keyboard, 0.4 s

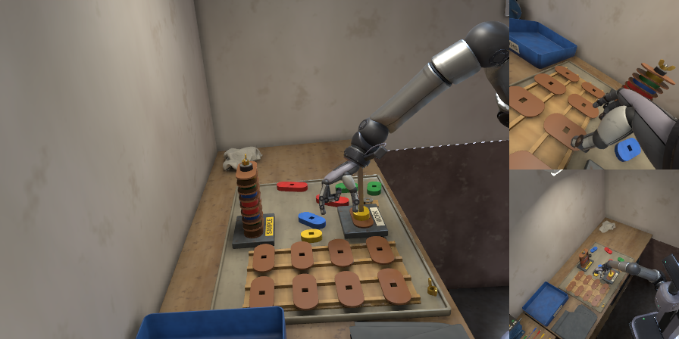R 143 494 911, -2 92 -39, -100 0 5, 41, tips 13 2 104, 12 76 105, 5 36 62, -8 34 55. Base. Camera 622, -4 38 92, 99 11 0

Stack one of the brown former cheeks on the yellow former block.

> a4 f34 s11
